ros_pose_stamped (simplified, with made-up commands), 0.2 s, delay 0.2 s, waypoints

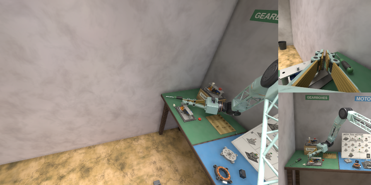R 872 275 917, -8 98 -20, 100 8 0, 7. Camera 53 255 1598, 66 41 -63, 53 -85 0
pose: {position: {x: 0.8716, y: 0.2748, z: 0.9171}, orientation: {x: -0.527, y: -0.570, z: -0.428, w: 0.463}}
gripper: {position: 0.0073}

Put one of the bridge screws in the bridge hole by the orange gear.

pose: {position: {x: 0.8716, y: 0.2746, z: 0.9131}, orientation: {x: -0.527, y: -0.570, z: -0.428, w: 0.463}}
gripper: {position: 0.0000}
